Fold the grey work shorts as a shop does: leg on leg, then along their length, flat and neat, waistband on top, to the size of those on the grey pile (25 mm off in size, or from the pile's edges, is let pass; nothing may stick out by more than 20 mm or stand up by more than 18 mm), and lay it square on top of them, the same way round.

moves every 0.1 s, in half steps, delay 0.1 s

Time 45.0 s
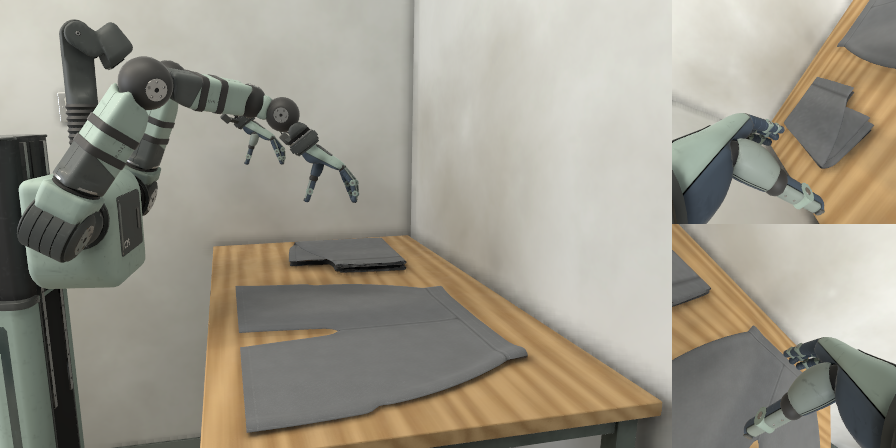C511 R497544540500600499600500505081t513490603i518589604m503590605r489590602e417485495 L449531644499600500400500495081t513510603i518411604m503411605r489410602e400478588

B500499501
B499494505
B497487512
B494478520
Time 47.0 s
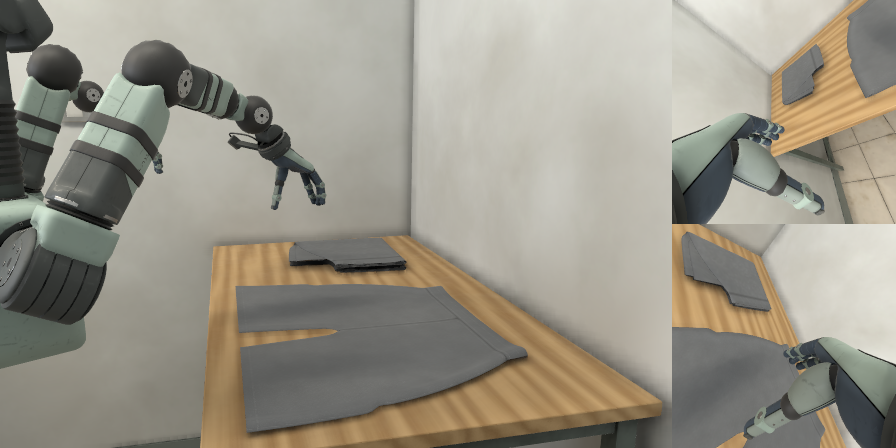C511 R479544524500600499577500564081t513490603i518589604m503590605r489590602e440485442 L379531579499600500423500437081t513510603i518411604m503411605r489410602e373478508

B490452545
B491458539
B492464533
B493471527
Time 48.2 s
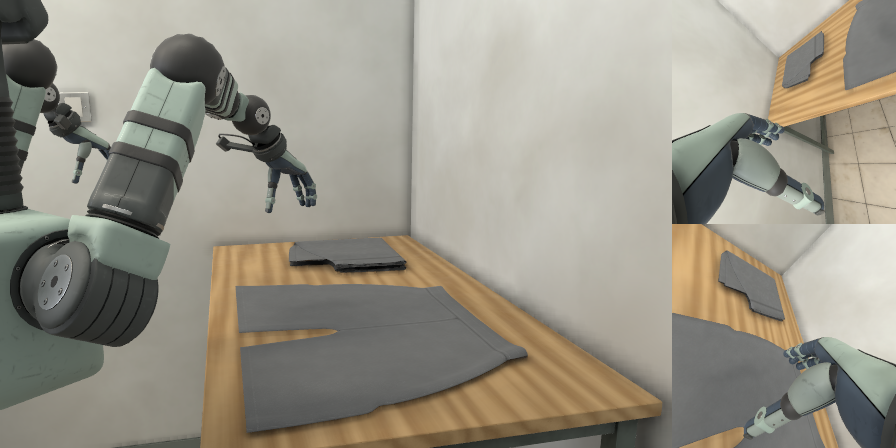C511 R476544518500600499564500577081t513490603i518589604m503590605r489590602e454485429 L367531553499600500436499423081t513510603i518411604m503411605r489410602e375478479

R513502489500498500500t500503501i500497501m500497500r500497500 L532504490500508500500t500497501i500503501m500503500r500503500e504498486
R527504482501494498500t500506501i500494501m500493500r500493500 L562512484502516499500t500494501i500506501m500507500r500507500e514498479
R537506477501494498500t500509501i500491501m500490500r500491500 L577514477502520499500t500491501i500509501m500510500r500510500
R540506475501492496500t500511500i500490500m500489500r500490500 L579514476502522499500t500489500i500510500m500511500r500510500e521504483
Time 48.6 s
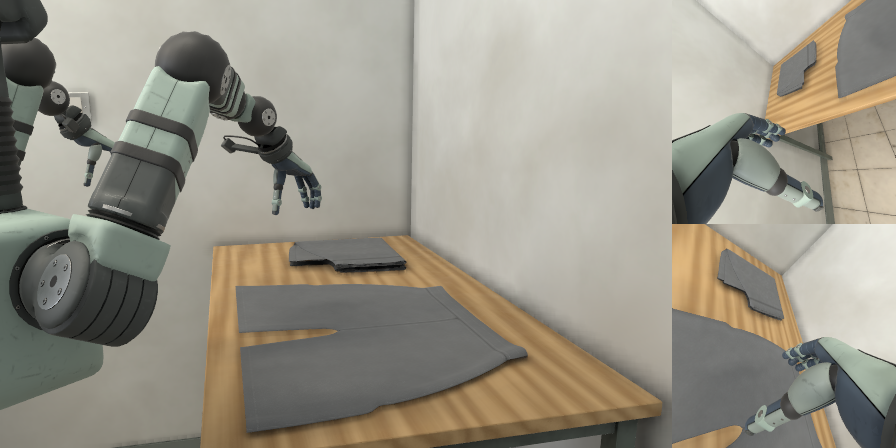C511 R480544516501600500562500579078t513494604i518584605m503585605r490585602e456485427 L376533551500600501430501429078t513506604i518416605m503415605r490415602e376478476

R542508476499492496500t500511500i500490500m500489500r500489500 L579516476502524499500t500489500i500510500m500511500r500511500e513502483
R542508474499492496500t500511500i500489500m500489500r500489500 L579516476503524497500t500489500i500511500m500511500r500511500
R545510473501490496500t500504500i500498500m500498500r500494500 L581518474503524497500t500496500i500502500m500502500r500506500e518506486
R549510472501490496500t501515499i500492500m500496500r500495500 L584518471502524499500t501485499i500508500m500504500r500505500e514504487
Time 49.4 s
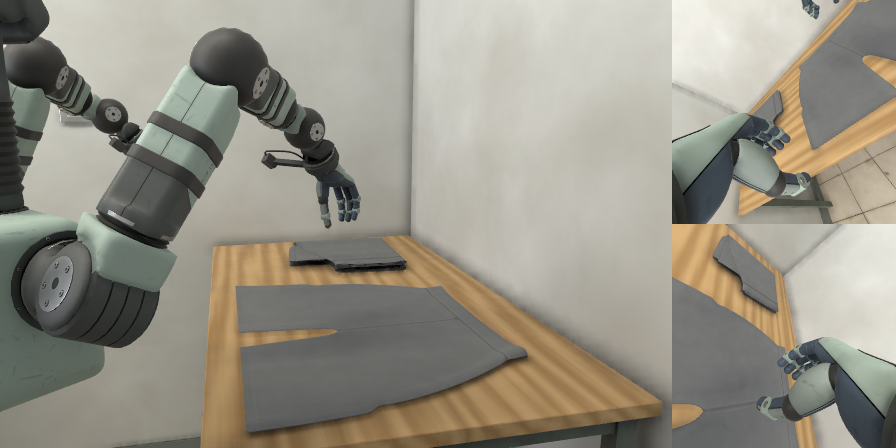C511 R501549504507600500550497587045t513512604i518569606m503570605r490569602e469485416 L413542539504600503408505460045t513488605i518431606m503430605r490431602e384480469

R558514468499488496500t500499500r500499500 L583522460503530497500r500501500e510504503
R559514466500488494500 L582522458503532497500e513508506
R559514466500486494500 L578524457503532497500e508506510
R558514468500486494500 L574526454503532497500e493500517
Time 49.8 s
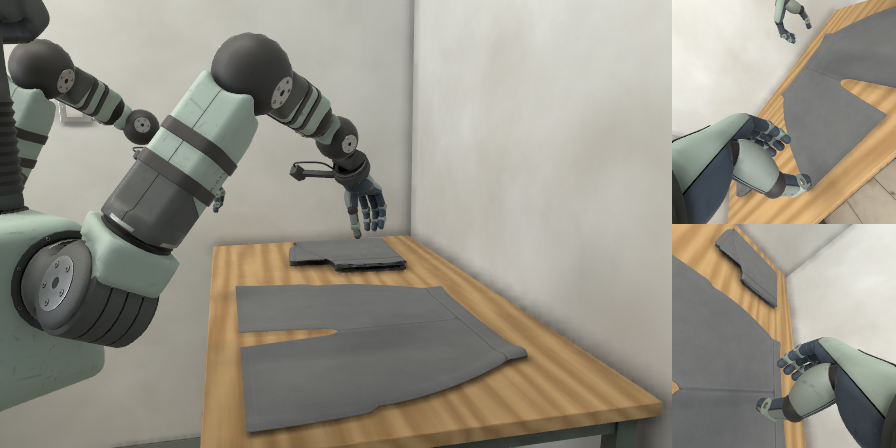C511 R514552497511599501541495591044t513511604i518567606m503568605r490568602e477488409 L432547531506600504402507483044t512489604i518433606m504432605r490432602e387481469

R556516467502486494500 L571524453503532497500e488498522
R554516469502484494500 L567524450503532497500e495502526
R553518471500484494500 L562526446503534497500e503506528
R553518471500484492500 L556526445503536497500e504508530
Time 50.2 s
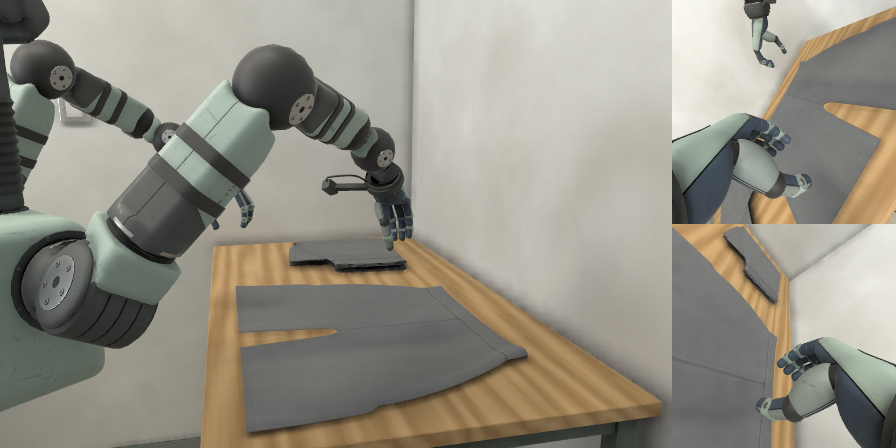C511 R528556491515599503530493595044t513511604i518567606m503568605r490568602e484492403 L448553520509599504401509508044t512489604i518433606m504432605r490432602e385481472

R548518474500484492500 L550528443503536497500e514512524
R544518474500484494500 L542528443503534497500e517514521
R542520476500488494500 L533528438503534497500e511512522
R539522479500490494500 L526528434503532495500e506510518
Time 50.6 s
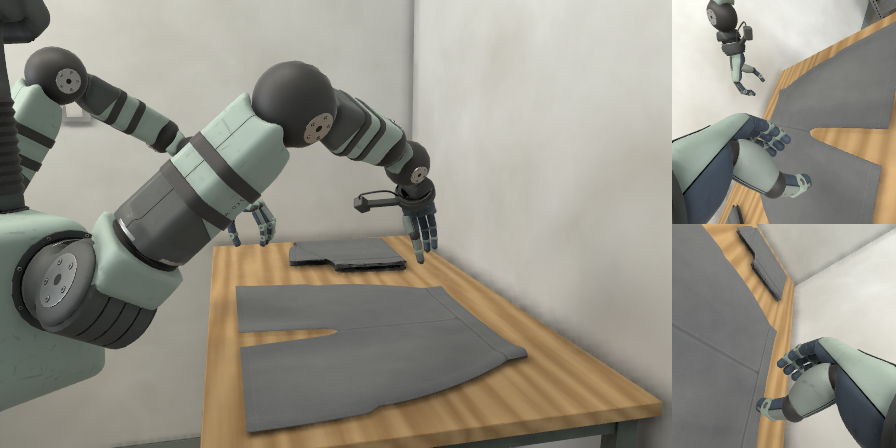C511 R539561485520598504518492598044t513511604i518567606m503568605r490568602e489496400 L460559508512599504407510534044t512489604i518433606m504432605r490432602e388483477

R538524481497490495500 L522532427505530495500e508508510
R538526481497490495500 L522534419505528495500e508506510
R539528479499492496500 L522534411507528496500e507506512
R539530479499492496500 L519536406507528498500e509510515
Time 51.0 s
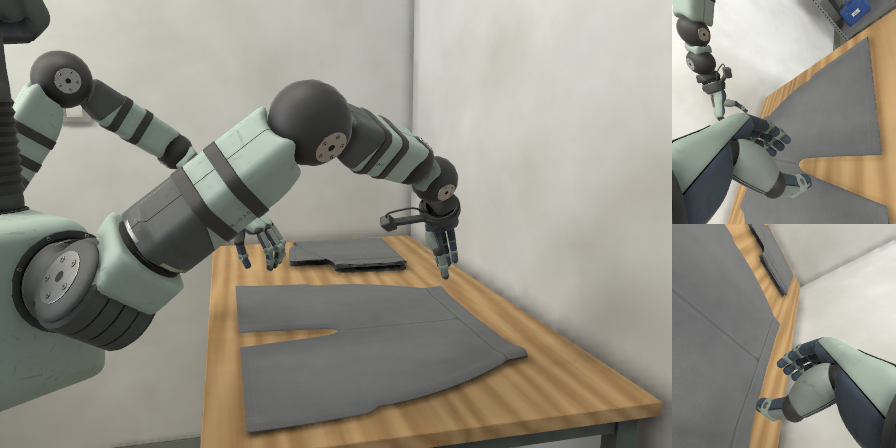C511 R548566481523597504511493599044t513511604i518567606m503568605r490568602e493501399 L466567491516599504417511555044t512489604i518433606m504432605r490432602e389484479

R538532481497492495500 L518536403507528498500e519514507
R538532481498490493500 L518536403505528495500e525518507
R536532483498490493500 L516536403505528495500e526520511
R534532482499492496500 L512532408507528496500e527524514
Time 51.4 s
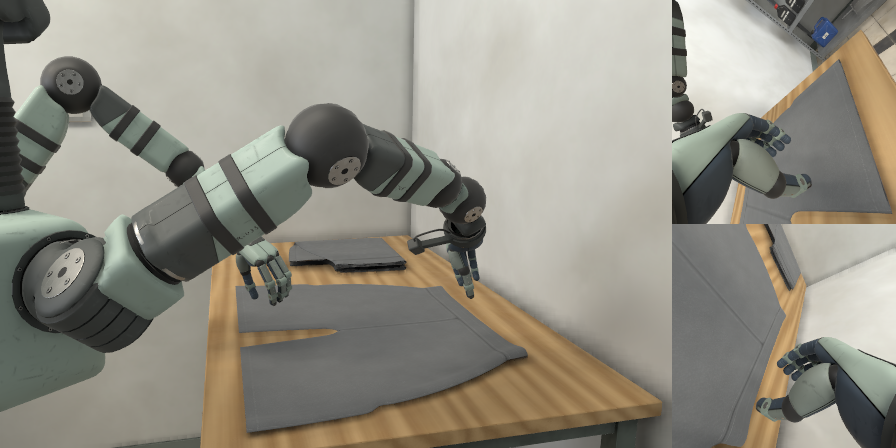C511 R558574476527596505503494600044t513511604i518567606m503568605r490568602e497507400 L471575470519598505431510572044t512489604i518433606m504432605r490432602e392486481

R531532484499492496500 L508528415507528496500e532524504
R529530485498490493500 L507526421505528495500e532526502
R526528486498490493500 L506522431505528495500e531528508
R524528486499492496500 L503516443505526495500e528524505
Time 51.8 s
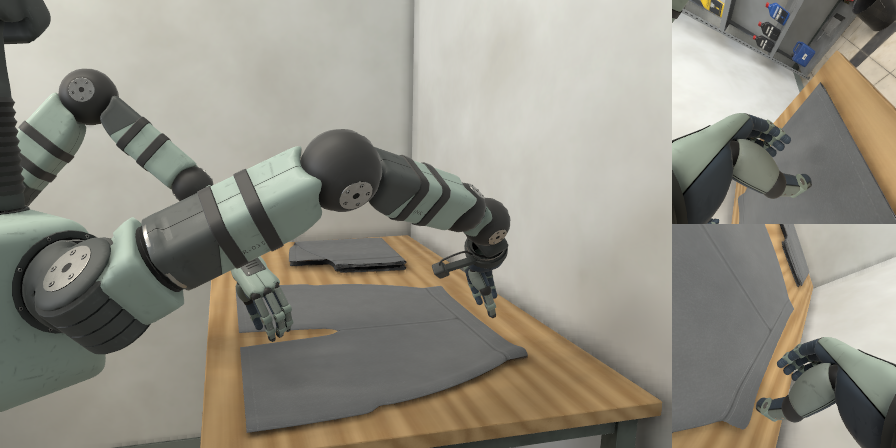C511 R565581473530595505496496600044t513511604i518567606m503568605r490568602e501514401 L473582451523597506448507585044t512489604i518433606m504432605r490432602e398491482

R522524487499492496500 L500512452504518499500e522520502
R520522489497492495500 L499510458502510501500e518518503
R517518492497492495500 L498510460502508501500e517518505
R512516493499492496500 L498510462502506499500e517520505
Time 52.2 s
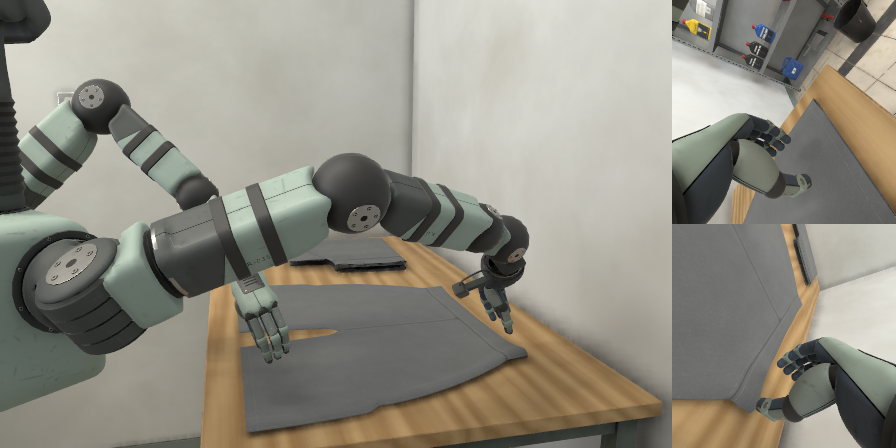C511 R571587470532594506490497599044t513511604i518567606m503568605r490568602e504521403 L474585441525597505459505591044t512489604i518433606m504432605r490432602e402495482

R510514494499492496500 L499508465502506499500e517520507
R508510494499492496500 L499508467500506500500e517522505
R503504497499492496500 L498506468500506500500e517522505
R501504498497492495500 L498506470502506501500e517522505
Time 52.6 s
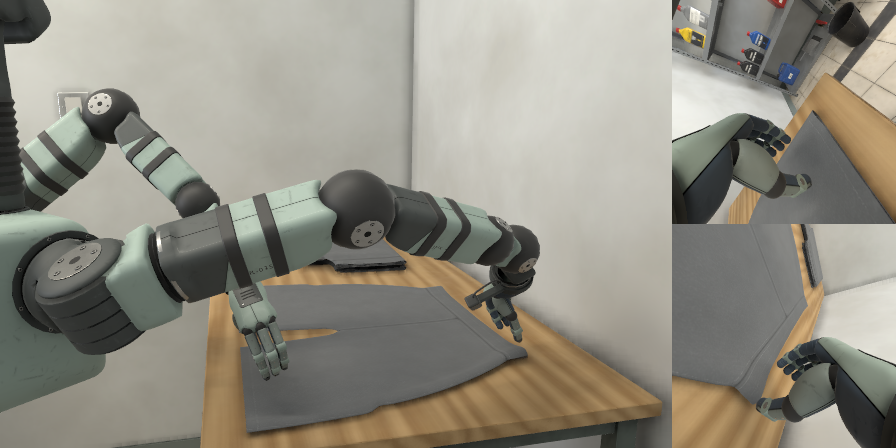C511 R574590469535593507483498599044t513511604i518567606m503568605r490568602e505526404 L475587433525597505463504593044t512489604i518433606m504432605r490432602e406499483

L497504479502504501500
L497502489
L497500495501502498500
hold
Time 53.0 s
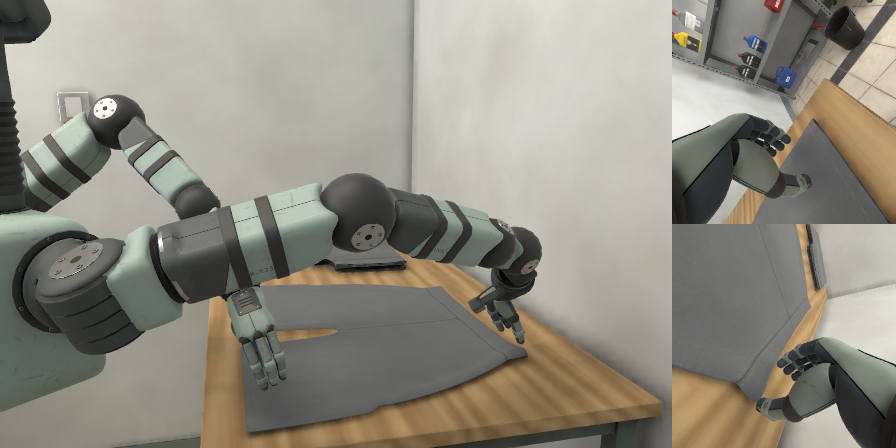C511 R574591469536593507481500598044t513511604i518567606m503568605r490568602e505527405 L475588429525597506466503594044t512489604i518433606m504432605r490432602e408501483

hold
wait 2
R494496498
R492494498 L496496501
hold
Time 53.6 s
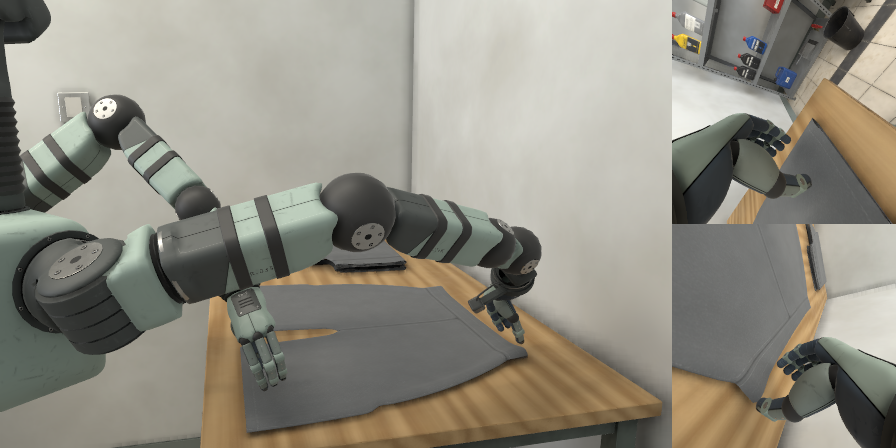C511 R574591469536593507481500598044t513511604i518567606m503568605r490568602e505526405 L475588429525597506467503594044t512489604i518433606m504432605r490432602e408501483

hold
hold
hold
Le505518522
L496498499e507536543
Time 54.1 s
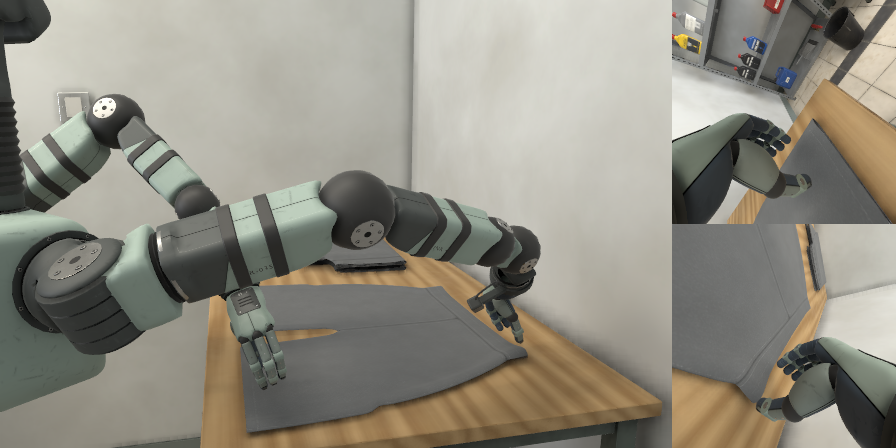C511 R574590469536593507481500598044t513511604i518567606m503568605r490568602e505526404 L475588430525597506467503594044t512489604i518433606m504432605r490432602e408501483

Le509546550
Le510550546
R496498499 L498496499e511554542
Le511558536
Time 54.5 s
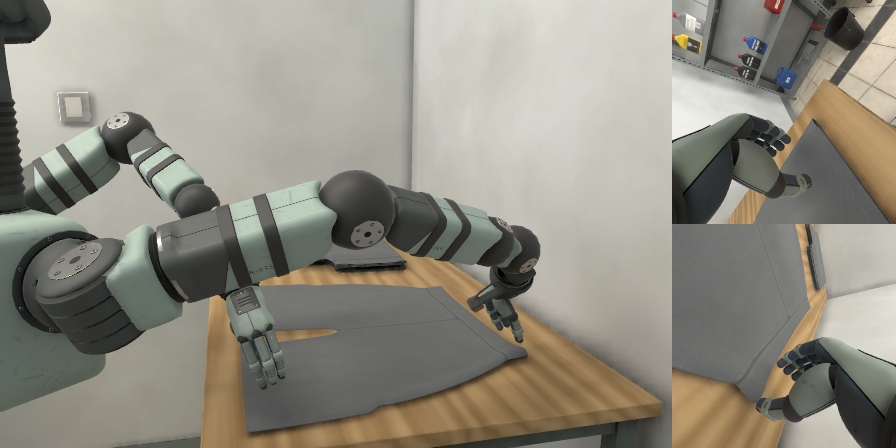C511 R574590469536593507481500598044t513511604i518567606m503568605r490568602e505526404 L474588429525597505467504594044t512489604i518433606m504432605r490432602e409510493

L500496500e513562530
R496498499 L499498498e510544517
R496500499502500499500 L498500493501502498500e508520502
R496502499 L497502487502504499500e508508492
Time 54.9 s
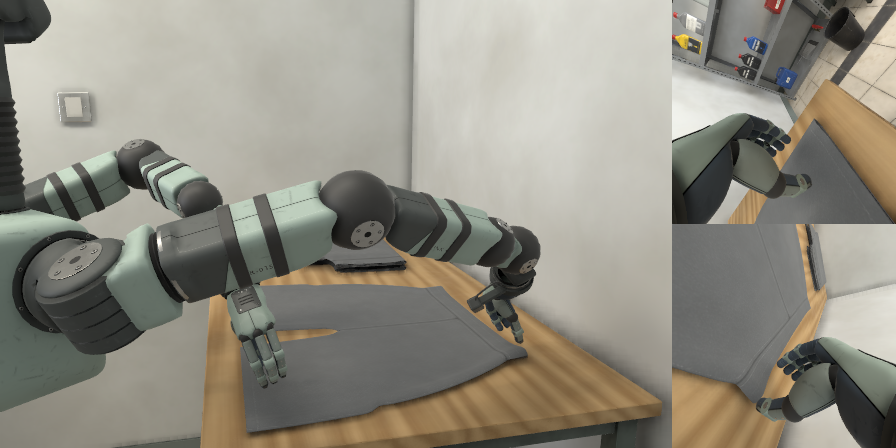C511 R574591469536593507481500598044t513511604i518567606m503568605r490568602e505526404 L474588429525597505466504594044t512489604i518433606m504432605r490432602e411521500

R497502497 L498502485502506501500
R497504497502498501500 L498504483502508501500
R496506499 L498506483502508501500
R496508499502500501500 L497506481502508501500
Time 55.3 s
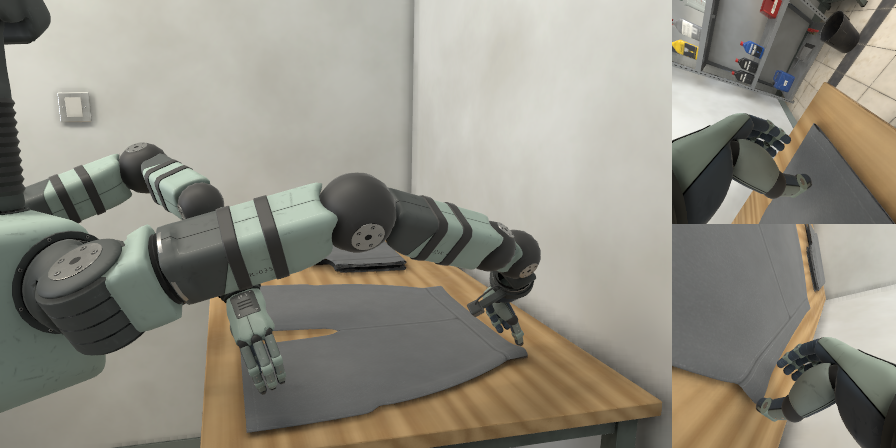C511 R574592469536593509480498598044t513511604i518567606m503568605r490568602e506527403 L475589426525597505471502596044t512489604i518433606m504432605r490432602e413522497

R497506497504500501500 L497508481502508501500
R495506497504500501500 L498510483502508501500
R496506499504500499500 L497510487502508501500
R496506499 L497510489502506501500
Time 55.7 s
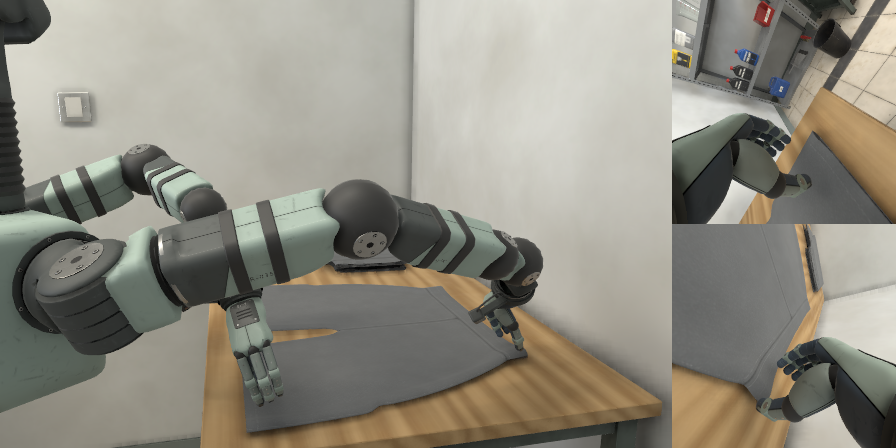C511 R574594469536593511480496598044t513511604i518567606m503568605r490568602e506528402 L475591422525597505477501597044t512489604i518433606m504432605r490432602e415523494

R496508499502500501500 L496512491500504500500
R496508499504500501500 L496514493
R497506497 L497514495
R497504497 L497514495
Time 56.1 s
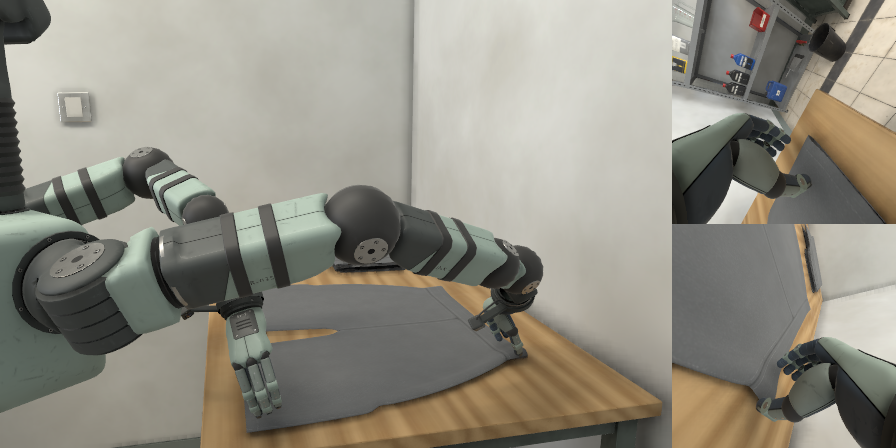C511 R574596469535593513480493598044t513511604i518567606m503568605r490568602e507530402 L475594420525597505480500598044t512489604i518433606m504432605r490432602e417524492

R494504498502500501500 L495514497
R496504499 L496512499
R496502499502500499500 L496510499
R496500499 L497506497
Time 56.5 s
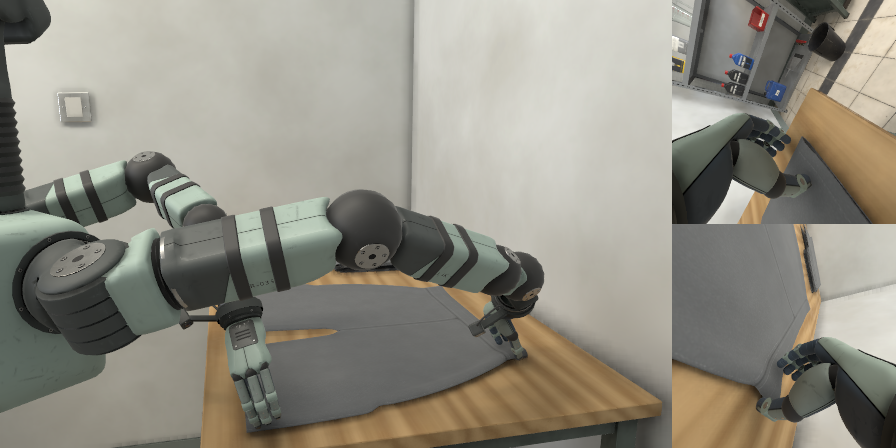C511 R574597469535592515480492598044t513511604i518567606m503568605r490568602e507531401 L474597419525597505480500598044t512489604i518433606m504432605r490432602e418526492

hold
hold
hold
R496500501 L498500501
R498502501 L498502501
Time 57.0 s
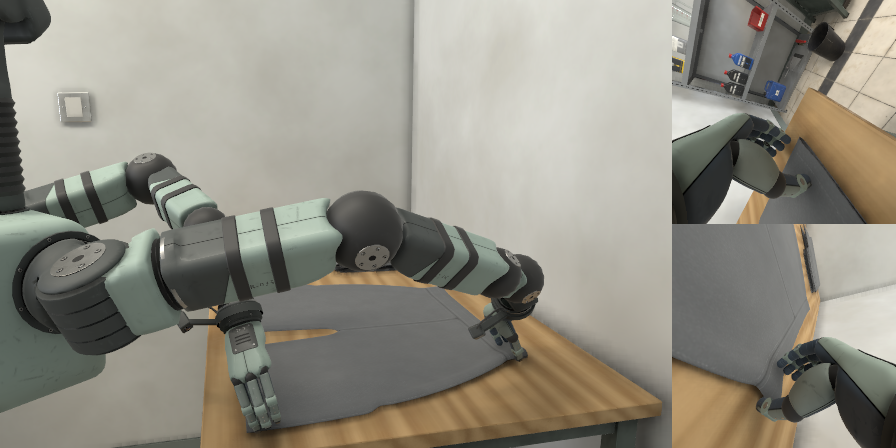C511 R574598469536592515480491598044t513511604i518567606m503568605r490568602e507531401 L474598419525597505480500598044t512489604i518433606m504432605r490432602e418526491

R500504500 L500504500
R498504499 L500506500
R498502499 L498506499
R499504502 L498504499
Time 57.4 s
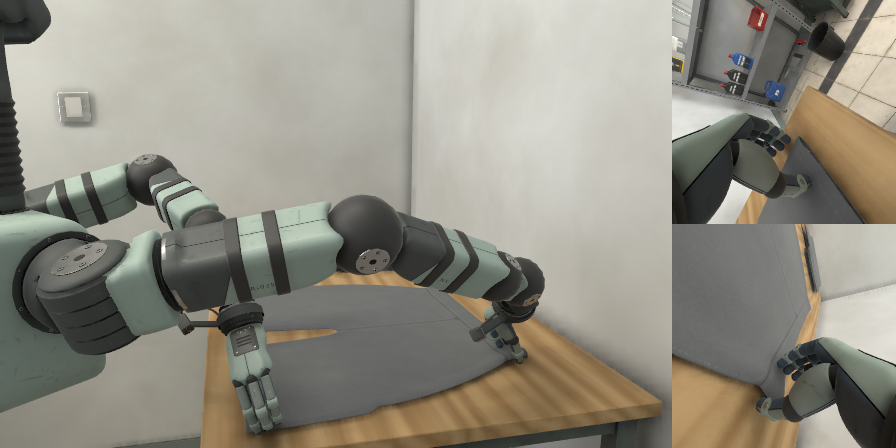C511 R574599469536592515480491598044t513511604i518567606m503568605r490568602e507532401 L475599419525597505480500598044t512489604i518433606m504432605r490432602e418527491

R499504502 L500504500
R498504499 L500506500
R498506499 L500506500
L499506502
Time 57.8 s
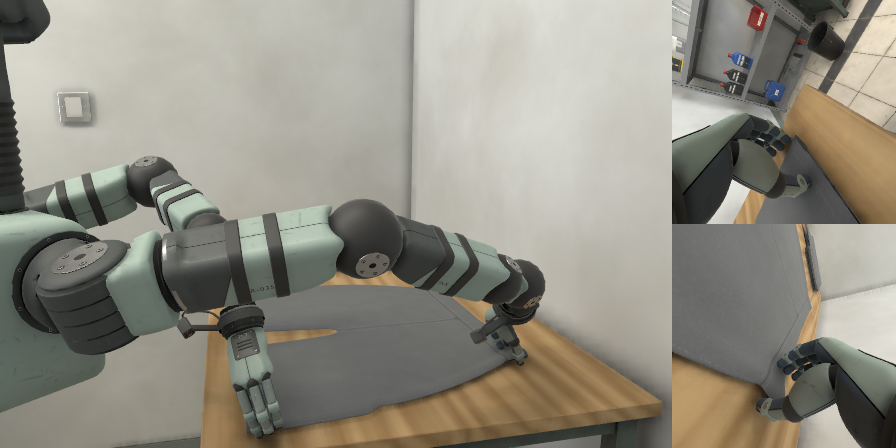C511 R574600469536592516480491598044t512511604i518567606m503568605r490568602e507534402 L475600419525597505480500598044t512489604i518433606m504432605r490432602e418528491

Li500499500
Ri500501499
Lt501499500
R500506500
hold
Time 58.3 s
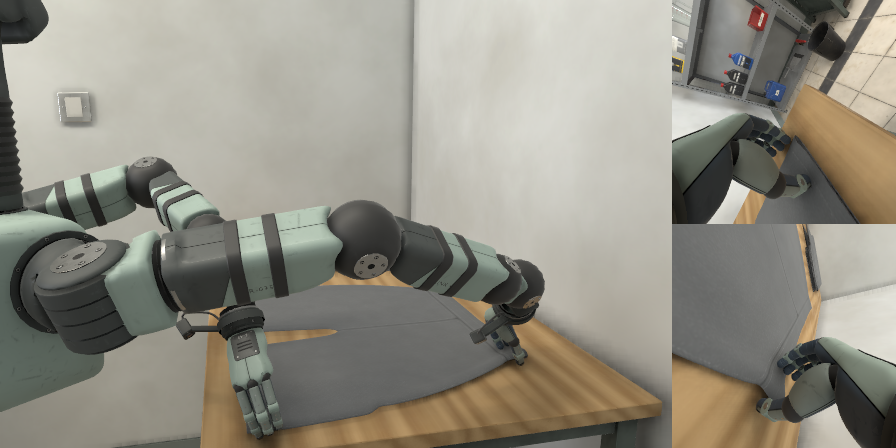C511 R574600469536592515480492598044t512511604i518567605m503568605r490568602e507534402 L475600419525597504480501598044t512489604i517433605m504432605r490432602e418528491

Ri500500501
R499508498
hold
Rt501501500
Li501499500
Ri500499500
R498506499t501504501i500496500m500496500r500496500 L499506502t500496500i500504500m500504500r500504500
R498506501t501505501i500495500m500495500r500495500 L499506504t500495500i500505500m500505500r500505500
R497506503t501505500i500495500m500495500r500495500 L498506508m500505500r500505500
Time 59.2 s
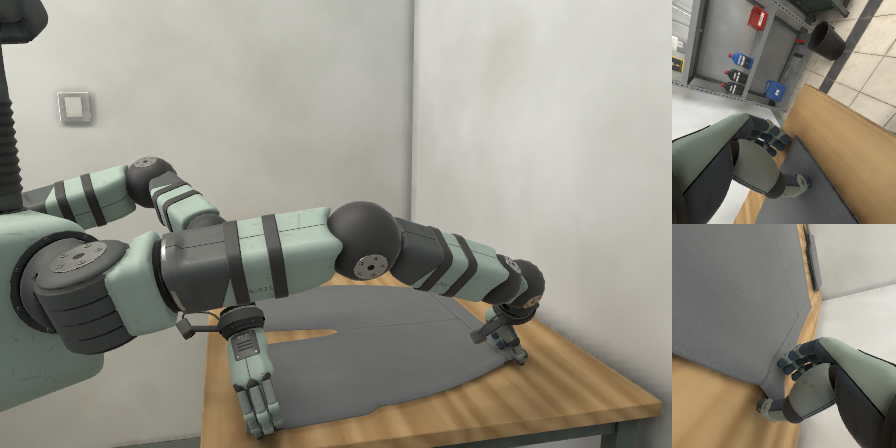C511 R575600469536592515480492598044t512511604i518567606m503567605r490568602e507535403 L475600419525597505480501598044t513489604i518433605m504433605r490433602e418528491

R497506505i500494500m500495500r500495500 L497506510t501495500i500505500m500505500r500505500
R497506505t502505500i500494500m500495500r500495500 L495506509i500505500m500505500r500505500
R497506505t502505500i500494500m500495500r500495500 L495506509t500496500i500505500m500505500r500505500
R495506503t502505500i500493500m500495500r500495500 L497506510t500496500i500505500m500505500r500505500
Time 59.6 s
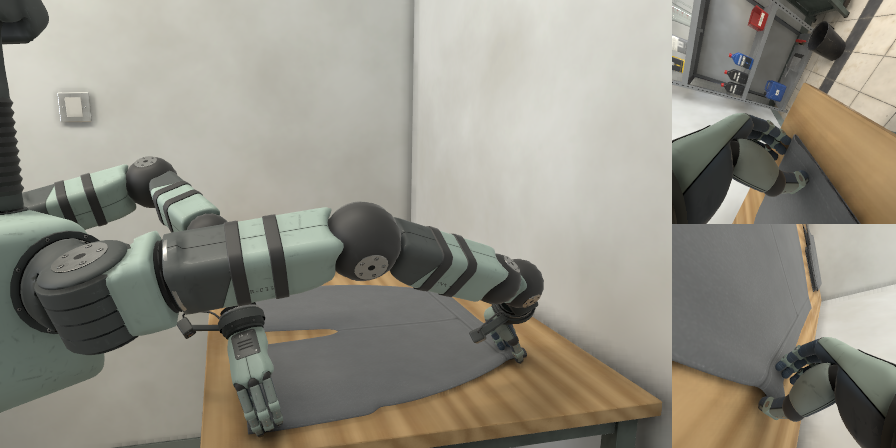C511 R575600471536592516480491598035t511513605i517561606m503560605r490561602e507535404 L475600420525597504480501598034t512484604i518435605m504440605r490439602e418528492

R495506503499500502500t501505500i500493500m500495500r500495500 L497506510i500505500m500505500r500505500
R497506503t501506500i500493500m500495500r500495500 L497506510t501496500i500506500m500505500r500505500
R497508503t501506500i500492499m500495500r500495500 L497506510t501496500i500506500m500505500r500505500
R497508503t501506500i500492499m500495500r500495500 L497506510i500507500m500505500r500505500
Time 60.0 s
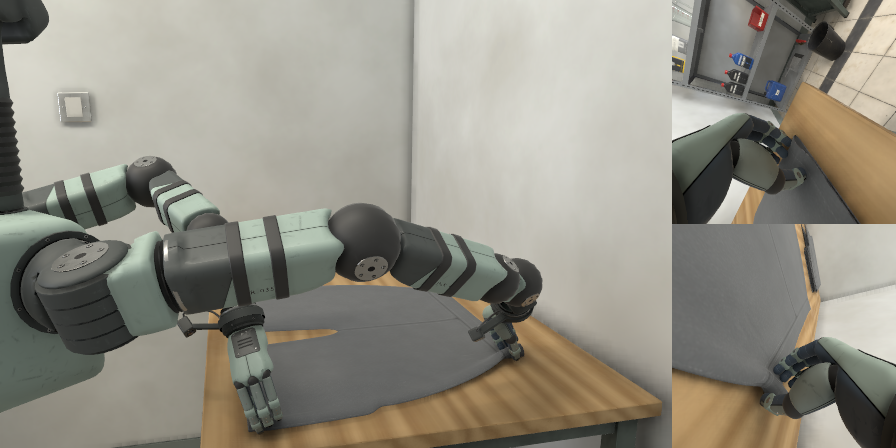C511 R574600472536592516480491597024t512518605i517555606m504554605r490555602e507536404 L475600421525597504480501598026t512480604i517437606m504446605r490445602e418528493

R497508503t501506500i500492499m500495500r500495500 L495508509t500496500i500508499m500505499r500505500
R498508501t500506500i500498500m500495500r500494500 L495508511t500496500i500508499m500506500r500505500
R498508501t500507500m500494500r500494500 L495508511i501508499m500505500r500505500
R498508501t500507500m500494500r500494500 L497506510t501496500m500505500r500505500
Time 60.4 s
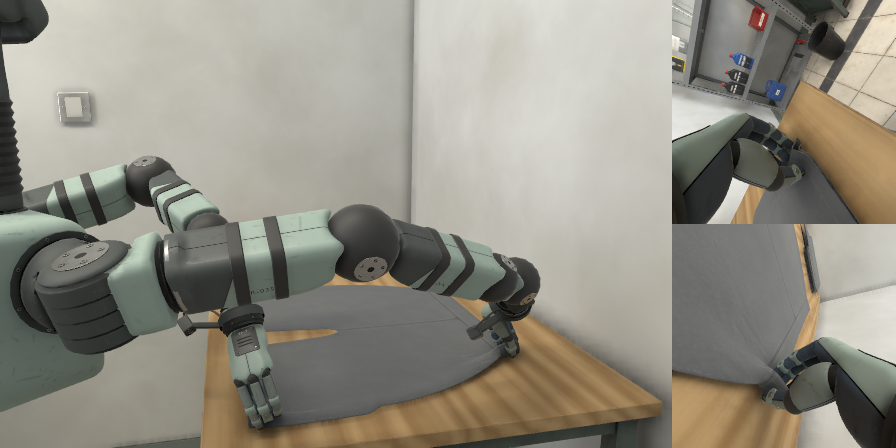C511 R574600473536592516480491597013t513523605i517550606m504548606r490549602e507536405 L474600423525597504480501598016t512475604i517442606m504452605r490451602e417528494

R497508503t500507500m500494500r500494500 L497506510i501506500m500505500r500505500
Rt500508499m500494499r500494500 Lt500496500i500506500m500505500r500506500
Rt500509499m500494499r500495499 L496508507t500496501i500506500m500506500r500506500
Rt500509499i501502500 Lt500495500i500508499
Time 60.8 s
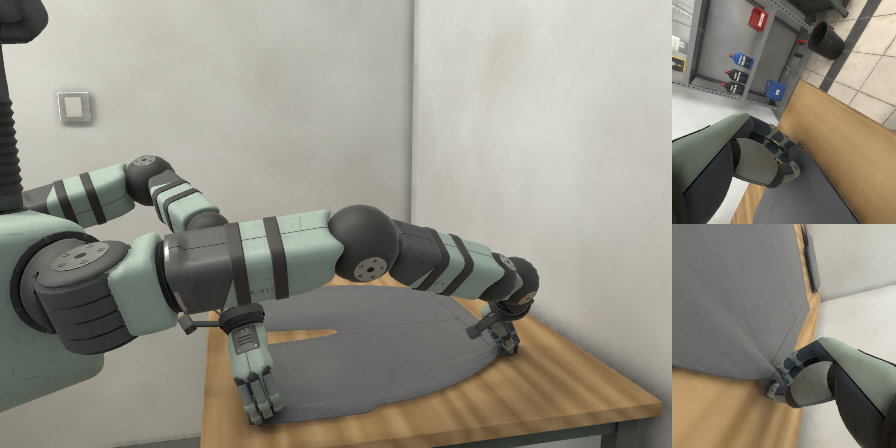C511 R574600474536592516480491597005t512528606i517548605m503543606r490541603e507536406 L474600423525597504480501598008t512473604i518447606m504457606r490457603e417528495

Rt501513496i500495498m500496497 L497508505t501493500i500508499
Rt503526489i500487495m501491495 Lt501493499i500508499
Rt505536481i499480492m502487493 Lt501496499i500508499
Rt505536480i499480492m502486493 Li500508498
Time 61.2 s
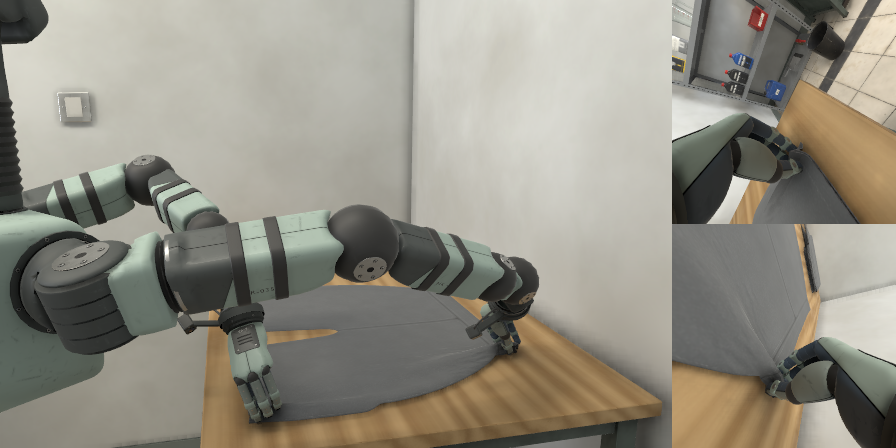C511 R574600474536592516480491597001t513531605i517548605m503543606r489539602e507536406 L474600424525597504480501598004t511471606i518452606m503458607r490462603e416528495

Li500509498
Ri499482491 Lt502487497i499507498m500505497
Ri499482491 Lt504475491i498513495m501509495
Lt506464483i497519491m501512493
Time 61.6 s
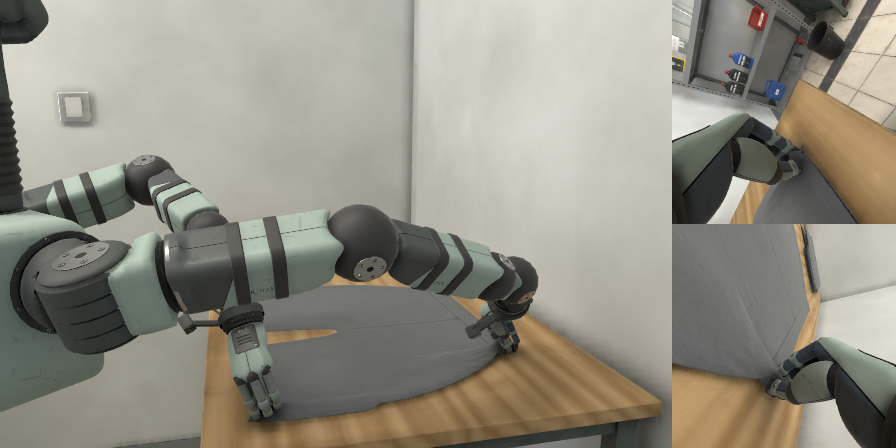C511 R574600475536592516480491597000t512531605i517546605m502542607r490538602e507536406 L474600424525597504480501598002t511472605i519456606m503459607r490462602e417528495

Lt507462480i497521489m502514492
hold
hold
L498506501
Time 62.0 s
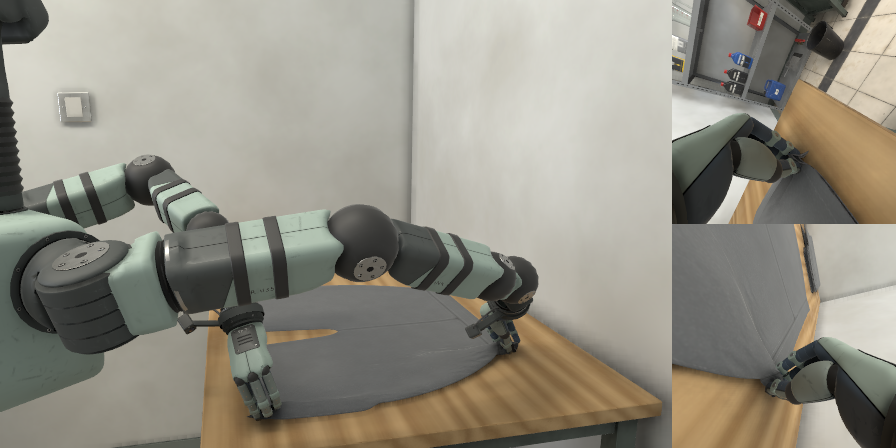C511 R574600475536592516480491597000t513531606i519545605m502543607r490538602e507536406 L474600424525597505480500598000t509470605i518458605m503458607r490462602e417528495

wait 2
R497506497 L498500501
R497502497 L497494503
R497498497 L499486504
R494492498 L497480503t507468485i498515493m502512493
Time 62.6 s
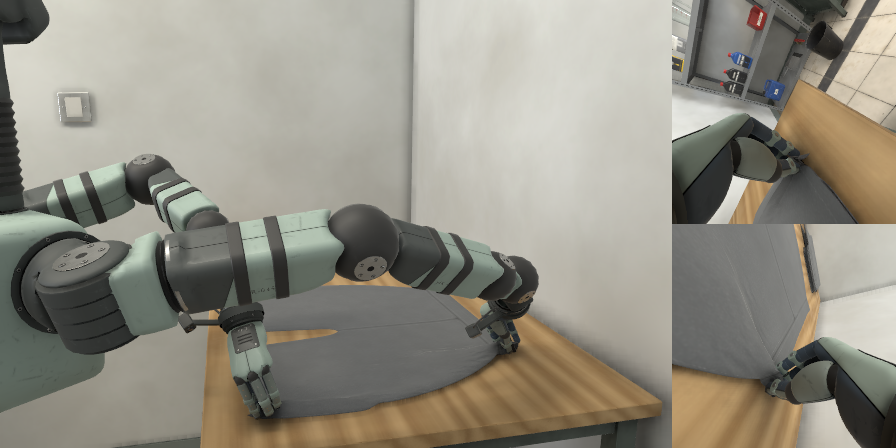C511 R574600475536592516480491598000t513531606i519545605m502543607r490538602e507536406 L474600424525597505480500598000t509470605i518459605m502458607r490462602e416527495

R494486500 L497476503t506476491i498510496m502510495
R496482501t503531485i498486494m502488494 L496472501t505479493i499508497m501509496
R496480501t502523490i498490496m502490495 L495468503i500509496m501509495
R493478502500502500500t501520492i497492497m502491496 L497470503502500501500
